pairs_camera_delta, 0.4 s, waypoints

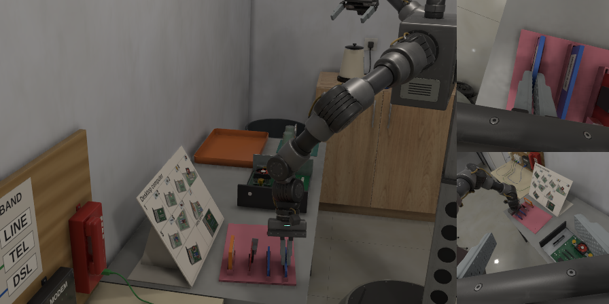R 424 -476 1912, -59 69 -42, -73 -24 64, 110. L 168 318 1581, -3 100 1, -100 -3 8, 5. Base. Camera 893, 1 -94 -35

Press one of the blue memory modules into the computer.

R: position x=+0 y=+0 z=+1 | L: position x=+1 y=-58 z=-3 rotation rx=+0.0 ry=+0.5 rz=+0.6 grip=-5 | base forward=+0 left=+0 turn_left=+0.0
